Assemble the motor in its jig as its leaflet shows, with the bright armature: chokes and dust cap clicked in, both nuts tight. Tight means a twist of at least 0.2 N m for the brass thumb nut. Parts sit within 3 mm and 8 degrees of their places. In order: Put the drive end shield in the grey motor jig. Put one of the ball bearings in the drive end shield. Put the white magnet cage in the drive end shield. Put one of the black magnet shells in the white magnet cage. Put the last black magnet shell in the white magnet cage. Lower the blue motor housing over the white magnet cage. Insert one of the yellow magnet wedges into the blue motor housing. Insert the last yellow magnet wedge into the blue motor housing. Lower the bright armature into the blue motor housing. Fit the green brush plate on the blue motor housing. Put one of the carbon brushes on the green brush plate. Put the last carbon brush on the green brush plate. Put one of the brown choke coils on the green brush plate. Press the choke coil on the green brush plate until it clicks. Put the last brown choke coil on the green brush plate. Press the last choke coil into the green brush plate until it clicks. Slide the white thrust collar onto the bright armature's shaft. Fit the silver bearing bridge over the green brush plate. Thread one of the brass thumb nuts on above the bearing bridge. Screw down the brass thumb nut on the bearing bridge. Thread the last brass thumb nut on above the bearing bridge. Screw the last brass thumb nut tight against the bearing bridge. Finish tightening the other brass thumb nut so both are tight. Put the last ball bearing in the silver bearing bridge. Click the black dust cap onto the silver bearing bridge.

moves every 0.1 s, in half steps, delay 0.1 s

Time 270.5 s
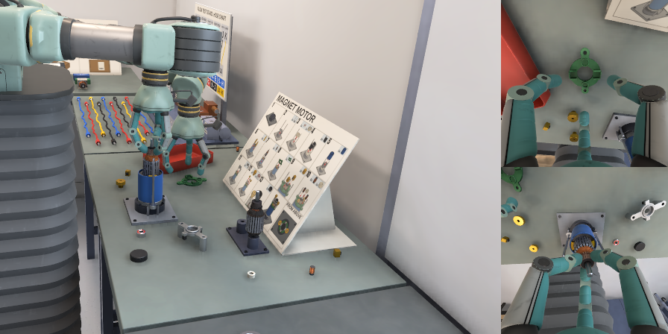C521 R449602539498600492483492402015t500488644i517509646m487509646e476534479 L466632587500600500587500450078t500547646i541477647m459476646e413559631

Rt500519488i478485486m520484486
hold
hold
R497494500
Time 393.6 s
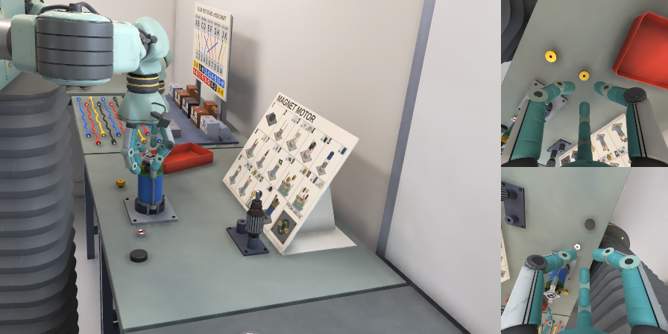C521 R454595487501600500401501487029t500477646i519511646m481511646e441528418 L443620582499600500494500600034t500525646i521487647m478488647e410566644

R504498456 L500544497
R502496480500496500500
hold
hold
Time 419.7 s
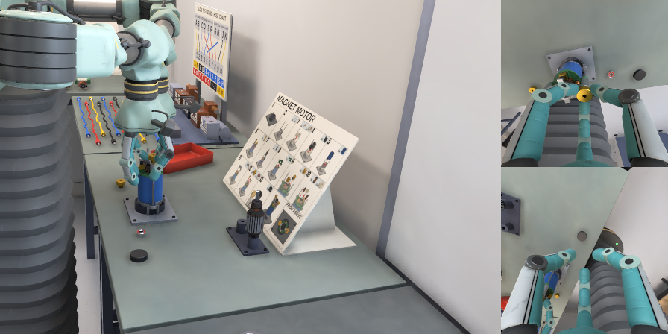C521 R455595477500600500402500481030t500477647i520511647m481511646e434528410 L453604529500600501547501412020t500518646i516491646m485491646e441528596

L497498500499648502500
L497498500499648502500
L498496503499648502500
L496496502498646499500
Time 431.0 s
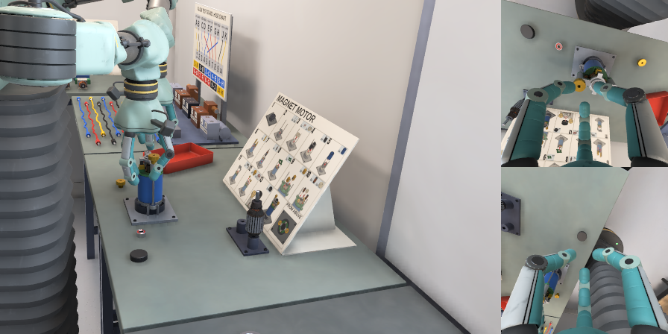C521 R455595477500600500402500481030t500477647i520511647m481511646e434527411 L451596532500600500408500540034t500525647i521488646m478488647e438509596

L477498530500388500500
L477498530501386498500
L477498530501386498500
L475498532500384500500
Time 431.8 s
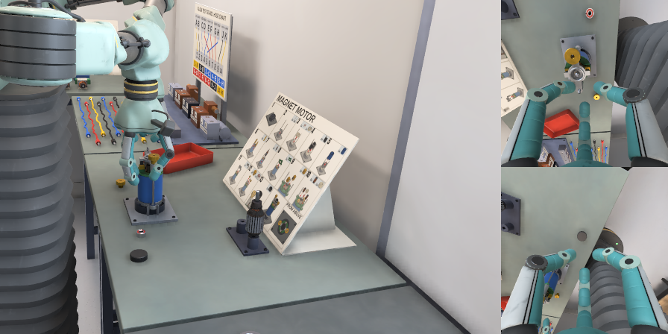C521 R455595477500600500402500481030t500477647i520511647m481511646e434527410 L444596541500600500434500424034t500525647i521488646m478488647e436513607

L477498530500386500500
L477498530500386500500
L477498530500384500500
L475498532500384500500e491534538
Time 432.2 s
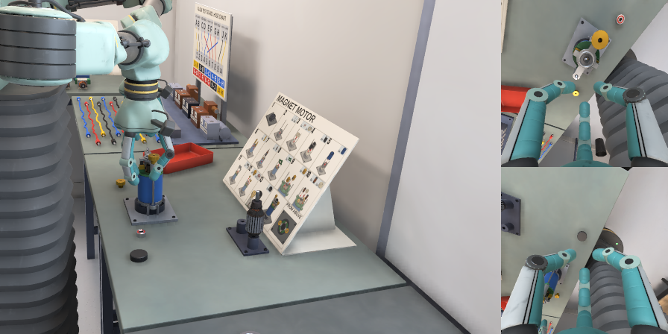C521 R455595477500600500402500481030t500477647i520511647m481511646e434527410 L441596547500600500501500400034t500525647i521488646m478488647e435517614

L478498531500386500500
L478498531500386500500
L478498531500386500500
L477498530500386500500
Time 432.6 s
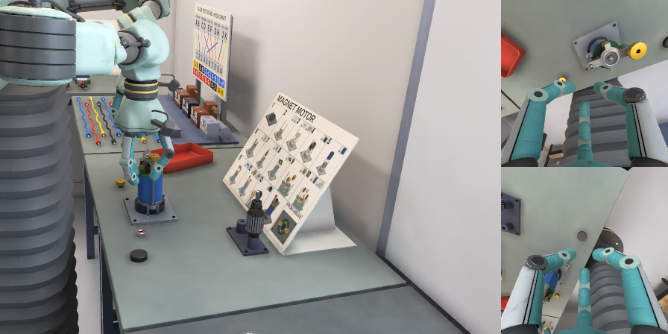C521 R455595477500600500402500481030t500477647i520511647m481511646e434527410 L437596551500600500561500421034t500525647i521488647m478488647e433522621

L477498530500386500500
L477498530500386500500
L477498530500386500500
L478498531502386501500
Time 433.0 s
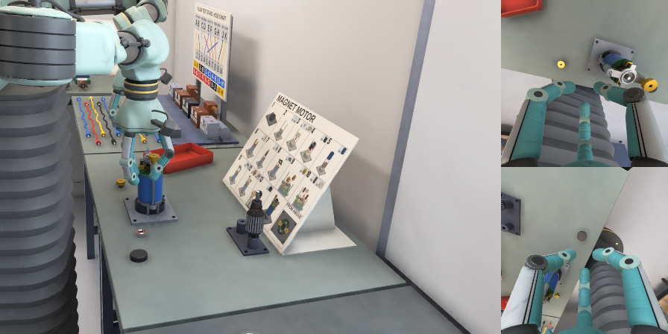C521 R455595477500600500402500481030t500477647i520511647m481511646e434527410 L434596556500600500594500465034t500525647i521488647m478488647e431526625

L478498531502386501500
L481498531500386500500
L482500529500386500500
L482502529500384500500
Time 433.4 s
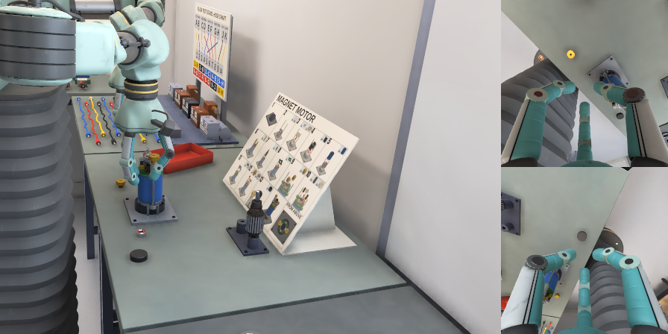C521 R455595477500600500402500481030t500477647i520511647m481511646e434527410 L431596560500600500596500528034t500525647i521488647m478488647e429532630

L479510529500386500500
L475536532500386500500
L475566532500386500500
L475598532500388500500
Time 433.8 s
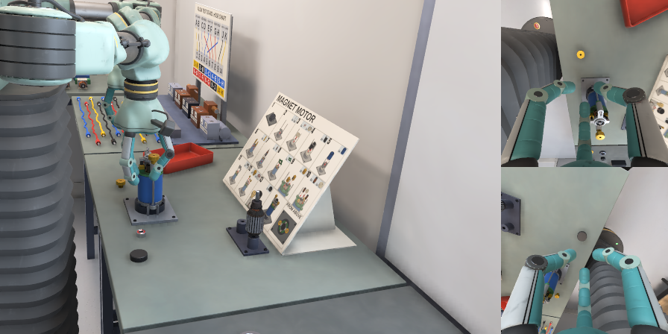C521 R455595477500600500402500481030t500477647i520511647m481511646e434527410 L428599566500600500553500585034t500525647i521488646m478488647e424543636

L475618529500392500500
L477628526500406500500
L481626521500424500500
L485604514500450500500
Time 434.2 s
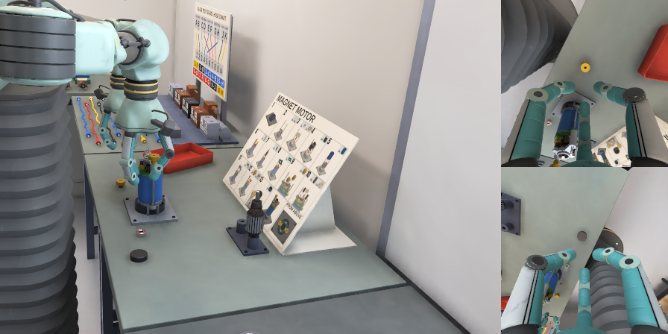C521 R455595477500600500402500481030t500477647i520511647m481511646e434527410 L425615570500600499503501600034t500525647i521488647m478488647e418557640

L490574508501472498500
L495542504
hold
hold
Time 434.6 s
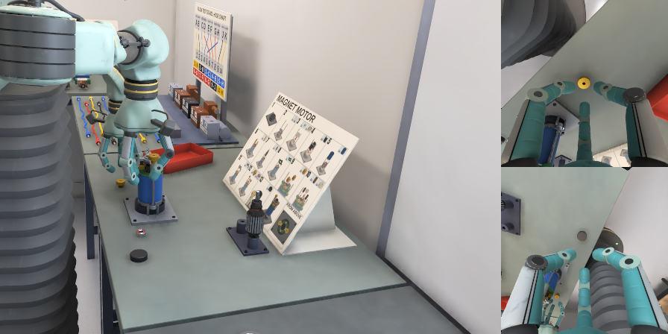C521 R455595477500600500402500481030t500477647i520511647m481511646e434527410 L424630571500600500481500598034t500525647i521488647m478488647e412569641

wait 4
L498496499
hold
hold
hold
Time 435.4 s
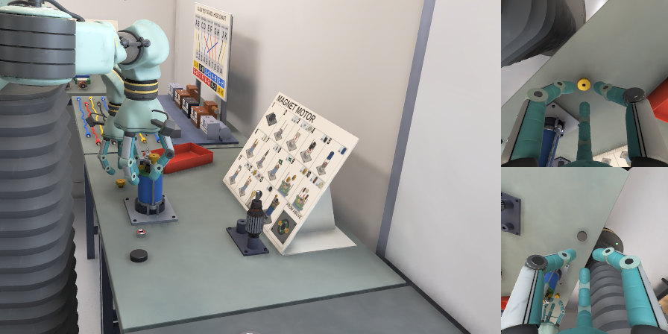C521 R455595477500600500402500481030t500477647i520511647m481511646e434527410 L424631571500600500481500598034t500525647i521488647m478488647e412569640

L497508500
L497520500
L497534500
L497540500
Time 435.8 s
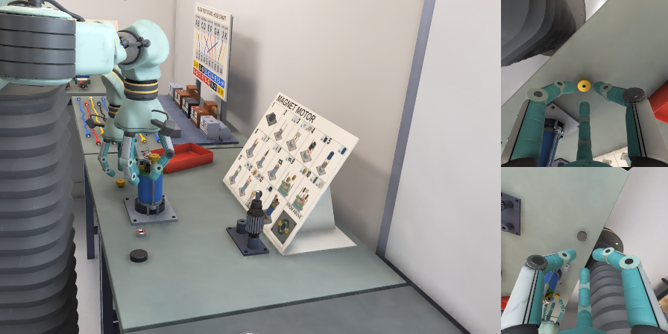C521 R455595477500600500402500481030t500477647i520511647m481511646e434527410 L424633571500600500481500598034t500525647i521488647m478488647e412570640

L497538500
L497530500
hold
hold
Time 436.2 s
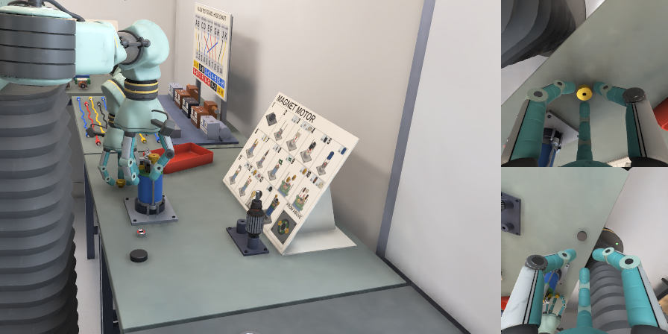C521 R455595477500600500402500481030t500477647i520511647m481511646e434527410 L424639571500600500481500598034t500525647i521488647m478488647e410574640

hold
Lt500496500i497502500m504502500
Lt500495500i496502500
Lt500495500i496502500m504502500
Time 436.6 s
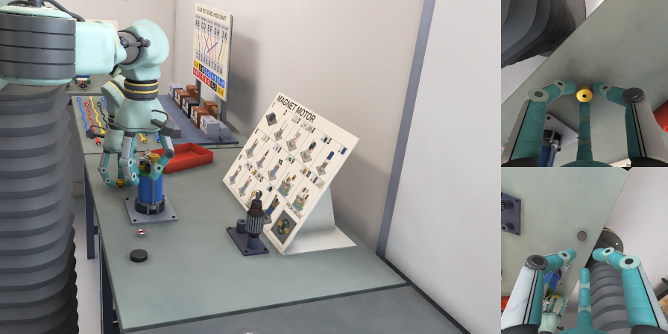C521 R455595477500600500402500481030t500477647i520511647m481511646e434527410 L424639571500600500481500598030t500523647i520488647m480489647e410574640

Lt500495500i496502500m505502500
Lt500495500i496502500m504502500
Lt500499500i496503500m502501500
Lt500498499i497502498m504502498
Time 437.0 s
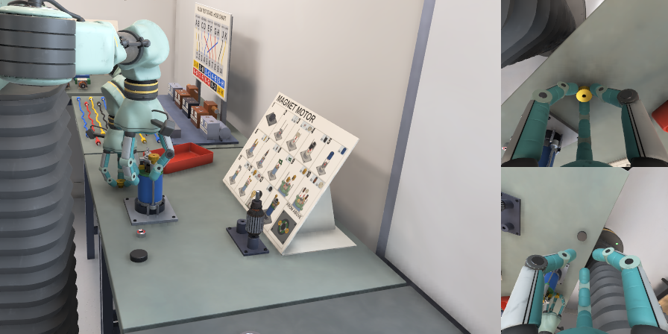C521 R455595477500600500402500481030t500477647i520511647m481511646e434527410 L424639571500600500481500598022t500518647i517490647m483490647e410574640

Lt500494497i493504496m508505496
Lt500493496i492504495m509505495
L499496502t500493497i492504496m508505496
L499490502
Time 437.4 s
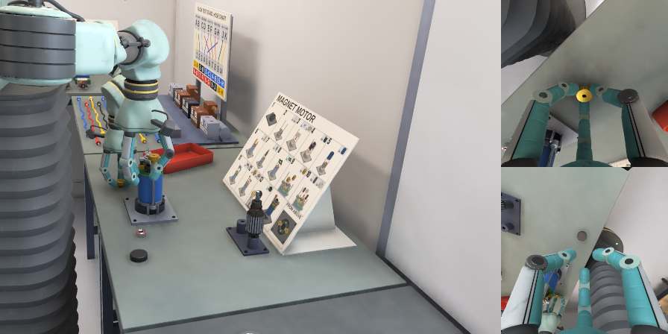C521 R455595477500600500402500481030t500477647i520511647m481511646e434527410 L424639571500600500481500598020t500518646i516491646m484491646e410574640

L497484500
L497478500e509484501
L497478500e510482502
L499480502
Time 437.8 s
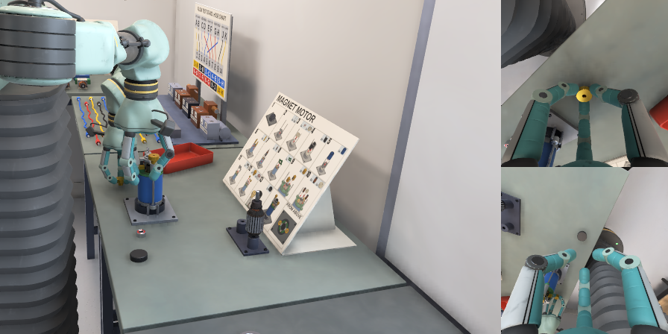C521 R455595477500600500402500481030t500477647i520511647m481511646e434527410 L424637571500600500481500598020t500518646i516491646m484491646e411572640

L497486500
hold
hold
hold
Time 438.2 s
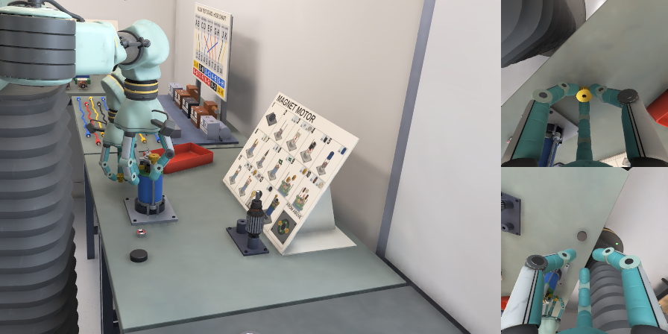C521 R455595477500600500402500481030t500477647i520511647m481511646e434527410 L424635571500600500481500598020t500518646i516491646m484491646e412571640

hold
L506482492500498500500
L517462483500496500500
L534432465500494500500
L545408453500492500500
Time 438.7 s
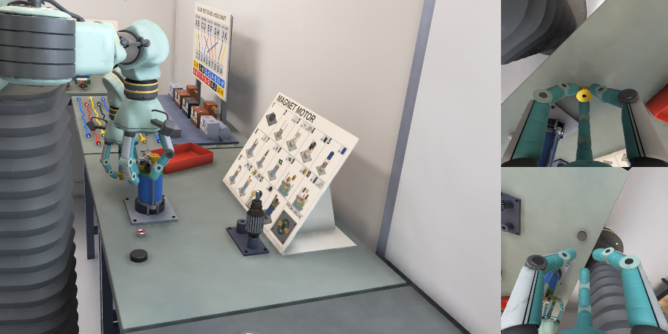C521 R455594477500600500402500481030t500477647i520511647m481511646e434527410 L425632570500600500479500598020t500518646i516491646m484491646e413570639

L552388444500490500500m507506496
L553380439500488500500
L554376438500488500500
L555380436500488500500
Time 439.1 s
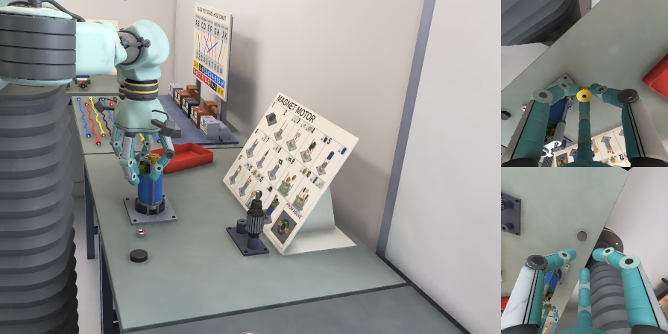C521 R455595477500600500402500481030t500477647i520511647m481511646e434527410 L435612559500600500473500596020t500518646i516491646m484491646e426559628

L555396436500488500500
L553418439499488502500
L541458453500490500500
L527490468
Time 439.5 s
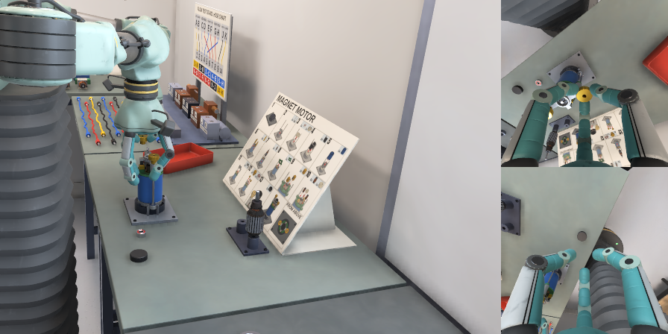C521 R455595477500600500402500481030t500477647i520511647m481511646e434527410 L443599550500600500467500594020t500518646i516491646m484491646e433551620

L513508485
L505508496498498499500
hold
hold
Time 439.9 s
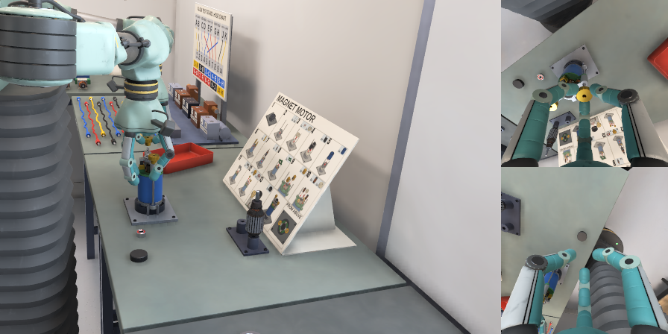C521 R455595477500600500402500481030t500477647i520511647m481511646e434527410 L446600547500600500465500594020t500518646i516491646m484491646e435550615

hold
hold
L497498500500498500500
L497500500500496500500
L496504502
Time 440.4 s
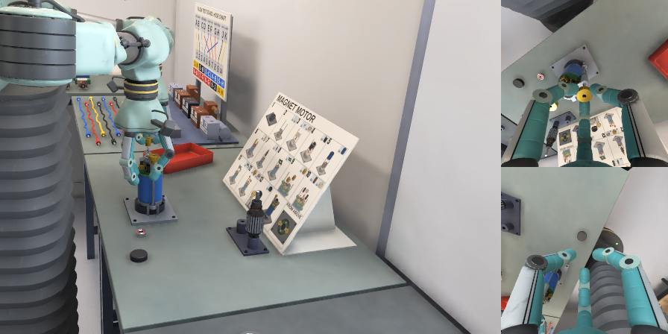C521 R455595477500600500402500481030t500477647i520511647m481511646e434527410 L446600547500600500465500594020t500518646i516491646m484491646e435550616

L496506502
L496508502
L497510500
L497510500
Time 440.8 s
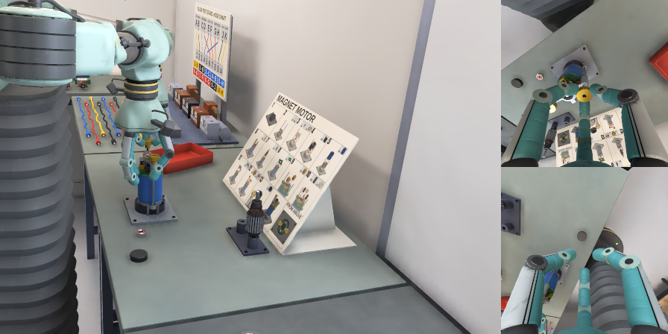C521 R455595477500600500402500481030t500477647i520511647m481511646e434527410 L446601547500600500463500593020t500518646i516491646m484491646e434551616

L497510500
hold
hold
hold
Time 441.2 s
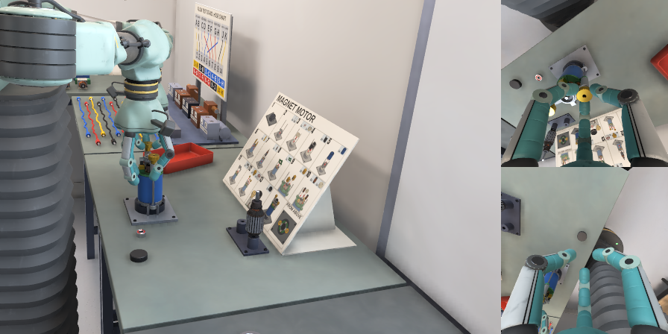C521 R455595477500600500402500481030t500477647i520511647m481511646e434527410 L446603547500600500463500593020t500518646i516491646m484491646e434553615

hold
hold
L497498500500544500500
L497500500500590500500
L497500500500624500500
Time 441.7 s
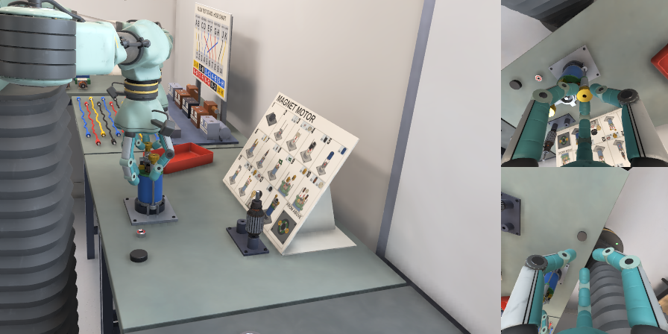C521 R455595477500600500402500481030t500477647i520511647m481511646e434527410 L446603547500600500474500596020t500518647i516491646m484492646e434551616

L499500502500638500500
L499500502500640500500
L497498500500642500500
L497498500500642500500t500493497i494504497m508503497
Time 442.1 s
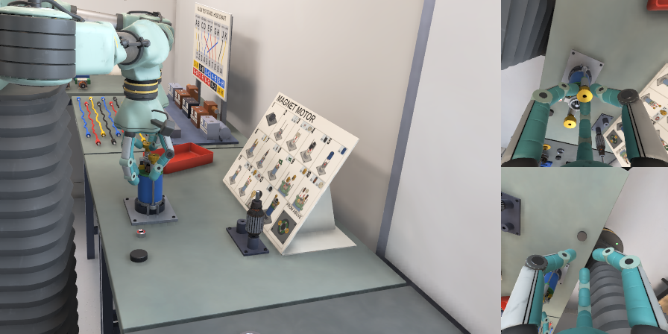C521 R455595477500600500402500481030t500477647i520511647m481511646e434527410 L446603547500600500538500592020t500518647i515491646m484492646e435545616

L497498500500644500500
L497500500499644502500
L496500502499644502500
L496500502499642502500
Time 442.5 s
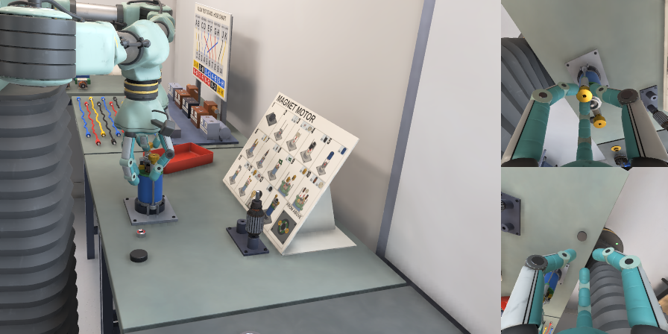C521 R455595477500600500402500481030t500477647i520511647m481511646e434527410 L446603547500600501593500537020t500518646i516491646m484491646e436537616

L496498502500642500500
L496498502500642500500
L496498502500644500500
L496500502500644500500
